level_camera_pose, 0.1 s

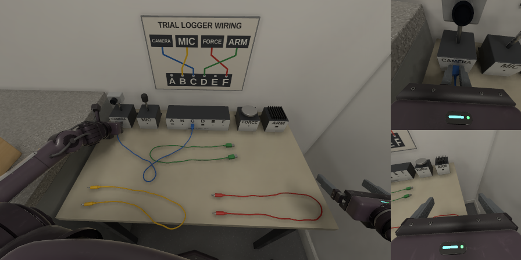R 416 436 204, 13 49 86, 99 -1 -14, 110. L -359 545 542, 2 58 82, 100 0 -2, 16. Base. Head 17 47. Camera 596, 0 74 68, 100 0 0
R604609301513549586599499486110 L410636385502558582600500498016 B500500500 E500500

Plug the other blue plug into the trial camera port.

R604609301513549586599500486110 L411636385502557582600500497000 E499500
